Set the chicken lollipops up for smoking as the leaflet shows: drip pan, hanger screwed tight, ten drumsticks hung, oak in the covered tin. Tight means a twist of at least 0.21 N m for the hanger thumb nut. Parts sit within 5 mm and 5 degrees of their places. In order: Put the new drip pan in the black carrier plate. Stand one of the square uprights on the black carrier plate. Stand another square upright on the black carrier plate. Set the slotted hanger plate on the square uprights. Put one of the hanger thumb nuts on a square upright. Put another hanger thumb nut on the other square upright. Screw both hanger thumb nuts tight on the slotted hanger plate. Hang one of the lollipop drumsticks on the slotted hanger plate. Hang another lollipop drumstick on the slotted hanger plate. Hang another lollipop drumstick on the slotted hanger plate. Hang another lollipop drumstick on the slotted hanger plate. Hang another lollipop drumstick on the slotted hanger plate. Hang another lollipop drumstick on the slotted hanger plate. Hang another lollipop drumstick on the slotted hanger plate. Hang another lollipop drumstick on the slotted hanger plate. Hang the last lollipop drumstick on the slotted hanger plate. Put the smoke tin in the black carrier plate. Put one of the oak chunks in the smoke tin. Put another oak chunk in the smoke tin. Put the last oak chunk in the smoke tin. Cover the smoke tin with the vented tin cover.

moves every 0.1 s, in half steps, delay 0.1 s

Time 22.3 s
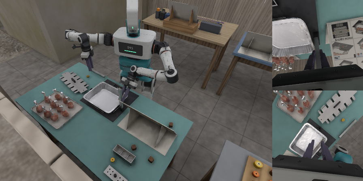C545 R410701513500600500509500600030e364655568 L471742464458571443581501442019e562679465

L500510500
L500510500
L500510500
L500510500
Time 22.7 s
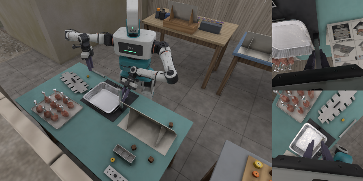C545 R410701513500600500509500600030e364655568 L471744464459571443581500442019e562680465

L500510500
L500510500
L500510500
L500508500
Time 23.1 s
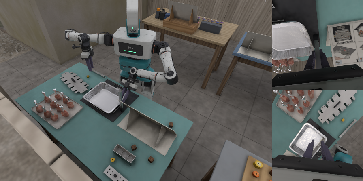C545 R410701513500600500509500600030e364655568 L471746463458571443581501442019e562682466

hold
hold
L500500500
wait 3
L500500500500500500519
hold
hold
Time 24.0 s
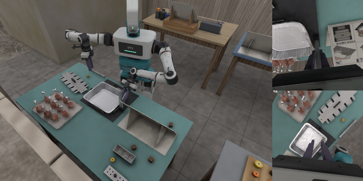C545 R410701513500600500509500600030e364655568 L471746463459571443581500442019e562682466

hold
hold
hold
L501500502
L509488513
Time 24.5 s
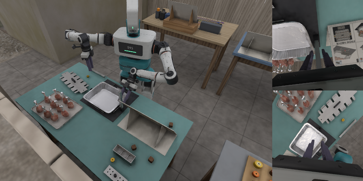C545 R410701513500600500509500600030e364655568 L471746463459571443581500442038e562682466

L521472527
L542454529507500495500
L566440524514500488500
L591436514522500482500e588424514
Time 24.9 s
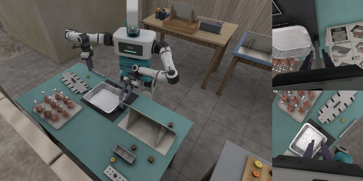C545 R410701513500600500509500600030e364655568 L476741468459572444581501442038e565679466

L610434503530498477500
L616430499534498476500
L616430502536500475500
L617428503538500474500
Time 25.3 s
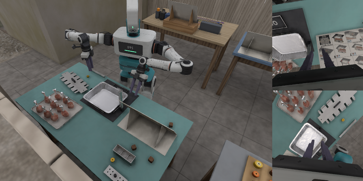C545 R410701513500600500509500600030e363655568 L498726470472587460582500442038e588663473

L617426503538500474500
L614426503536500475500
L610430503533500477500
L587444502528500480500
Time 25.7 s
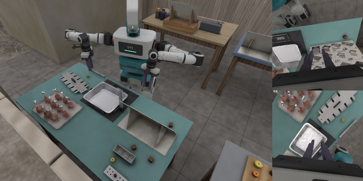C545 R410701513500600500509500600030e363655568 L524710470489598485581500442038e605657485

L562460501518500485500
L534478500510500490500
hold
hold
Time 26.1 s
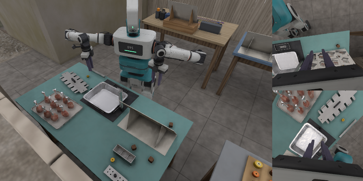C545 R410701513500600500509500600030e363655568 L538701471499600500581501442038e608656488

hold
B500500498
B500500489
B500500476
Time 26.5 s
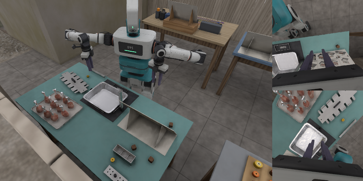C545 R409701513500600500509500600030e363655570 L537701471500600500581500441038e607656487

R498500501 L497498500 B500500464
B500500453
R498500501 B500500443
B500500435
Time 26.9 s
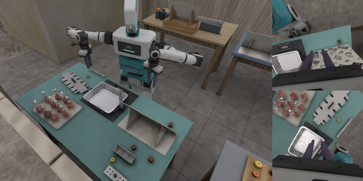C545 R403701525500600500522500598030e364655589 L525701467500600500573500432038e594656472

R500500503 L498500501500502500500 B501500429
B501500426
B500500426
B500500428
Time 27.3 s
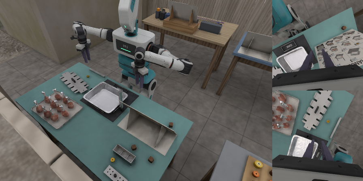C545 R395701544500600500540500592030e369655611 L504701464500600500558501419038e575656458

B500500432
B500500439
B500500447
B501500457
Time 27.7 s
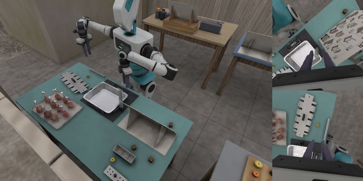C545 R392701567500600500558500581030e380655638 L481701466500600501540500408038e550656445

R499500498 B500500469
B500500482
R502500499 L502500499
R502500496 L503500498500498500500
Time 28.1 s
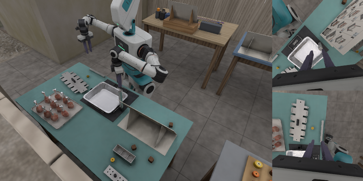C545 R391701578501600500566500575030e387655649 L470701468500600500531500405038e537656440

R500500497
hold
hold
hold
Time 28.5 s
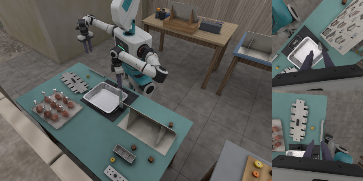C545 R391701577500600500566500575030e387655649 L471701468500600500532500405038e537656440

hold
R503510500504484502500
R508524501508466504500
R513540501513446505500
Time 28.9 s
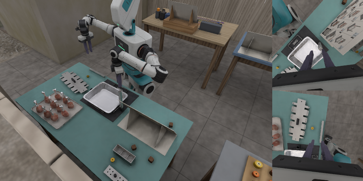C545 R392703577499600503556498583030e386655648 L471701468500600500532500405038e537656440

R516550499517428507500
R517554500519418509500
R517556500520416508500
R516558499520414508500e484510460
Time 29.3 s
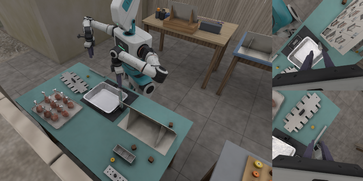C545 R395714577489599512508489599030e383657642 L471701468500600500532500405038e537656440

R518558497521414505500e486510456
R520558498527416500500e485496444
R519558499535420497500e485486427
R517556500537420496500e490484419
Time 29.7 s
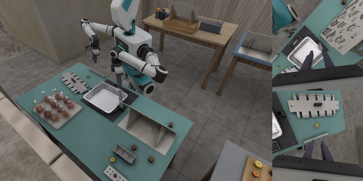C545 R400728577475594522442467575030e379657626 L471701468500600500532500405038e537656440

R519554499537420494500e493492414
R518554497538420495500e498490403
R518556497538422495500e505502399
R519554499542424490500e506520408
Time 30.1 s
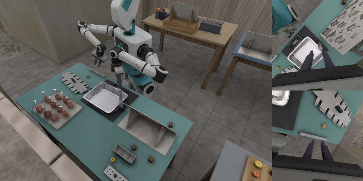C545 R404741577461587530412455516030e378656605 L471701468500600500532500405038e537656440

R520556501547428484500
R519556499552432483500
R520554498552432483500
R520552498550432484500
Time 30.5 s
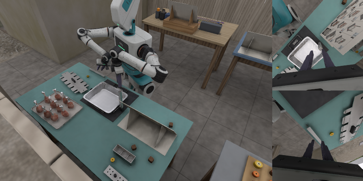C545 R407752577454580539414469460030e381663589 L471701468500600500532500405038e537656440

R518550497548438486500
R512538496538452488500
R508526497525466490500
R504514499511482495500
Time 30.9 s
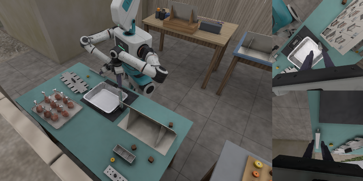C545 R411761576444571542438497422030e389673572 L471701468500600500532500405038e537656440

hold
hold
hold
hold
R485516513
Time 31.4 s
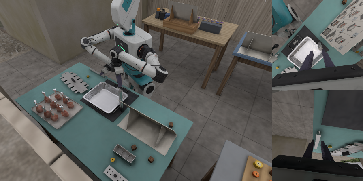C545 R411762576443571541442500419030e390674570 L471701468500600500532500405038e537656440

R470534523
R467538523
R474530518
R485518510500500500500
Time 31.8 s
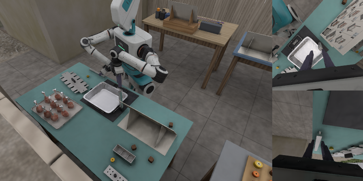C545 R406768580443571541441500419030e388676574 L471701468500600500532500405038e537656440

hold
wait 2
R500500500500500500470
hold
hold
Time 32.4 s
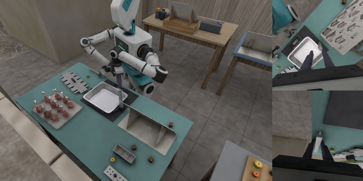C545 R404770581443571541441500419030e387677576 L471701468500600500532500405038e537656440

hold
hold
hold
R500488500
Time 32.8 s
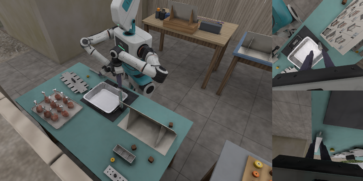C545 R404770581443571541441500419019e387677576 L471701468500600500532500405038e537656440

R500464500499500498500
R500434497494500492500
R503404490486500480500
R504384485480502472500
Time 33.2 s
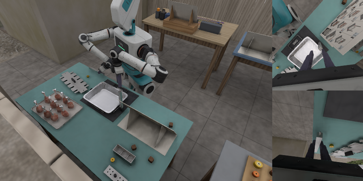C545 R405760581447575538442500419019e385670579 L471701468500600500532500405038e537656440

R503378480477502467500
R501384467474500462500
R499394450470500457500
R495414430467500453500e514484627
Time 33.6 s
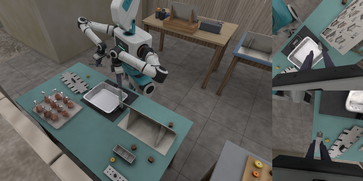C545 R405734574470593521441500419019e380647610 L471701468500600501532500405038e537656440

R492436415466500451500
R488456403466498451500
R484472394465500454500
R482484388465500454500
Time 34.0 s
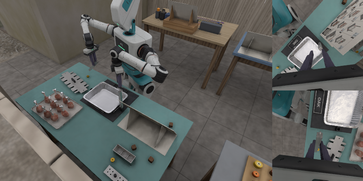C545 R404721555508600496442501419019e382649631 L471701468500600500532500405038e537656440

R483490385464500452500
R483494385464502452500
R481494386463502455500
R484494401469502463500e490544451
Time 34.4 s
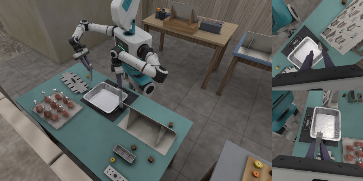C545 R400718530543585471442501419019e378659626 L471701468500600500532500405038e537656440

R487496426478502472500
R493496456487500482500
R497498482
hold
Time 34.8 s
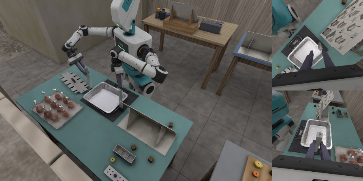C545 R397717516558571459442501419019e377667617 L471701468500600500532500405038e537656440

R503500500
hold
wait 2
R500502500
R500508500
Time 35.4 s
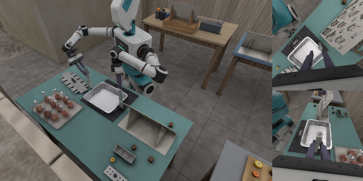C545 R397717516558571459442500419019e377667616 L471701468500600500532500405038e537656440

R502512499
R503512500498500501500
R503510500
R500510500
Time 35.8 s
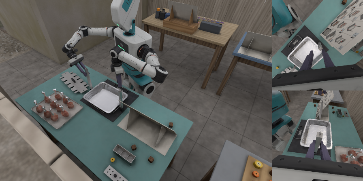C545 R398720516557571459442500419019e377669617 L471701468500600500532500405038e537656440

R500510500499500498500
R500510500
R500510500
R500510500
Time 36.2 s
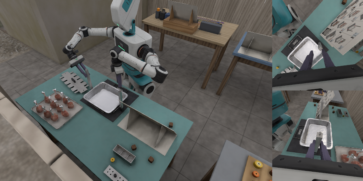C545 R398722516558570458442500419019e377670617 L471701468500600500532500405038e537656440

R500510500
R500510500
R500510500
R500510500
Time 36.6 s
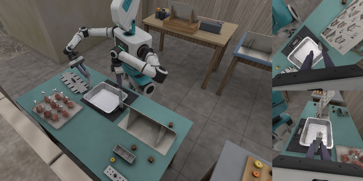C545 R398724516558570459442500419019e377671617 L471701468500600500532500405038e537656440

R500510500
R500512500
R500512500
R500510500
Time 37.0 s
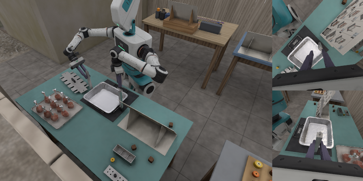C545 R398727516558570458442500419019e377673617 L471701468500600500532500405038e537656440

R500510500
R500510500
R500510500
R500510500
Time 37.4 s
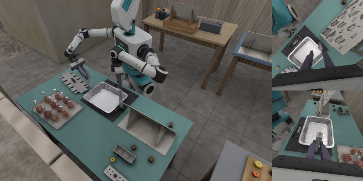C545 R398729516558570459442500419019e377673616 L471701468500600500532500405038e537656440

R500512500
R500512500
hold
R501504502
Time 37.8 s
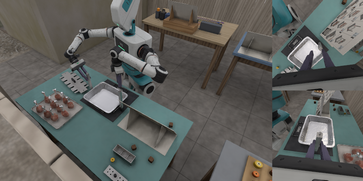C545 R398732516558570458442500419019e377675616 L471701468500600500532500405038e537656440

hold
hold
R500500500
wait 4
R500500500500500500540
R500500500500500500540
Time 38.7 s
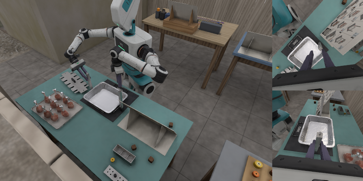C545 R398732516558570458442499419019e377675616 L471701468500600500532500405038e537656440

R500500500500500500540
R500500500500500500540
R500500500500500500531
hold
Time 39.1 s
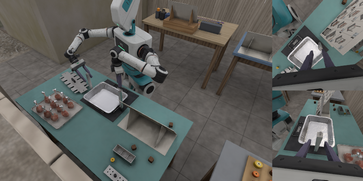C545 R398732516558570458442499419059e377675616 L471701468500600500532500405038e537656440

hold
hold
hold
hold
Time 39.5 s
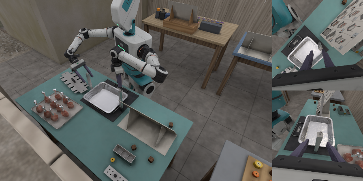C545 R398732516558570458442499419080e377675616 L471701468500600500532500405038e537656440

R493494505
R480480514
R466472524506506501500
R454480532514516500500
R443500537527530500500
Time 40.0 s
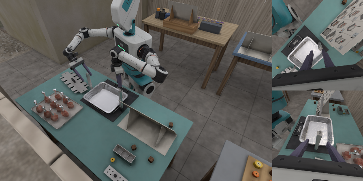C545 R394728519557571458440501420080e377673619 L471701468500600500532500405038e537656440

R436526540540548501500
R431542544550560502500
R427548546554564501500
R426550547554566504500e500468483
